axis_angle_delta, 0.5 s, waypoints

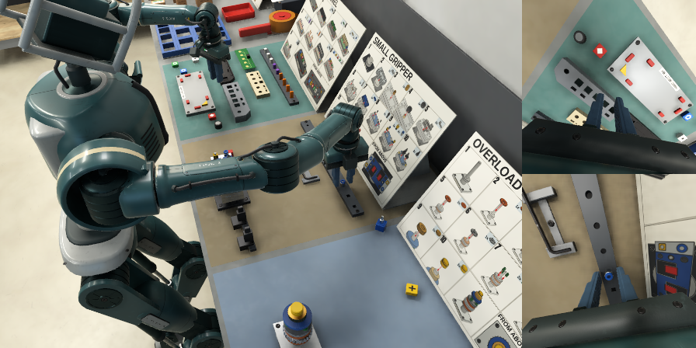R 585 -55 33, 0 0 -100, 100 1 0, 28. L 350 448 109, 0 0 -100, -52 86 0, 20. Base. Camera 200 -889 938, 14 71 -69, 96 -26 -7

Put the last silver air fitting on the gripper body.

right position: 0.0 0.0 0.0; gripper: 0.0
left position: 0.0 0.0 0.0
base: 0.0 0.0 0.0
